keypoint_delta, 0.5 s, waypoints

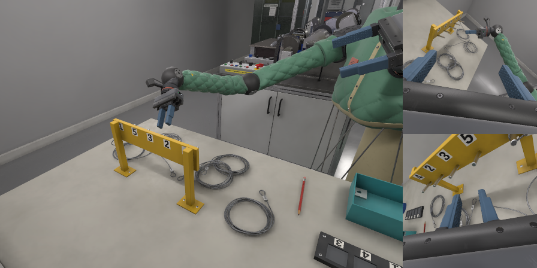R -133 353 697, -8 50 -86, -80 48 36, 30. L 300 98 502, -85 39 36, 24 -32 92, 110. Camera 512, -1 50 87, 100 1 0

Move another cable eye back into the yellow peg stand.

R504546477534519515514476480 L500500500500500500500500500
